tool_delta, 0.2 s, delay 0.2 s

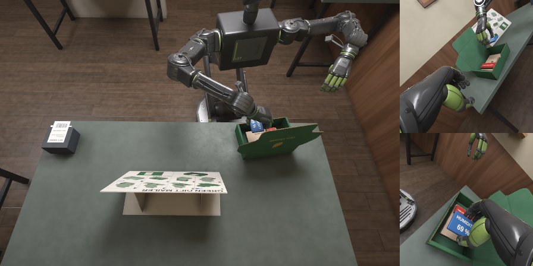R 258 818 483, 1 100 2, 99 -1 17, 51, tips 14 12 124, 21 77 125, 4 78 125, -12 76 121, -27 74 109. L 586 781 654, -17 94 -29, 47 34 82, 31, tips 15 -24 124, 21 -70 125, 4 -70 125, -13 -70 121, -27 -72 109. Base. Camera 1763, 1 89 46, 100 -1 0

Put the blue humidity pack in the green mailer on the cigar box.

R500500525500500500485t501513499i501494499m501495498r500499500l500500500 L500508524500500500499t500501500i500500500m500499499l500500500 B500500500
